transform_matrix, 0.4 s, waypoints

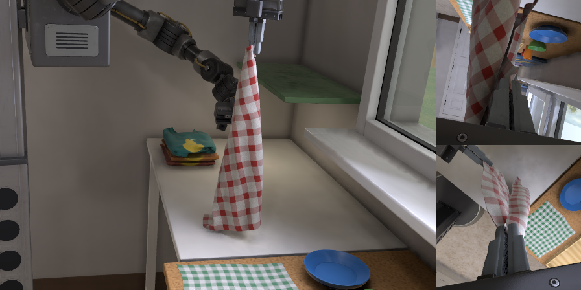R 460 -276 1219, 0 0 -100, 72 -69 0, 3. L 491 -186 967, -15 -91 -39, 99 -17 0, 2. Base. Camera -91 -1375 1386, 38 87 -32, 93 -37 8
right matrix: 0.691 0.723 0.002 0.460 0.723 -0.691 0.002 -0.276 0.003 0.001 -1.000 1.219; gripper: 0.003
left matrix: 0.066 0.986 -0.153 0.491 0.385 -0.166 -0.908 -0.186 -0.921 0.001 -0.390 0.967; gripper: 0.002
base: 0.000 0.000 0.000

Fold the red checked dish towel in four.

right matrix: 0.850 0.527 0.002 0.464 0.527 -0.850 0.002 -0.273 0.003 -0.001 -1.000 1.221; gripper: 0.002
left matrix: 0.088 0.987 -0.134 0.502 0.478 -0.160 -0.864 -0.145 -0.874 0.012 -0.486 0.992; gripper: 0.000
base: 0.000 0.000 -0.001
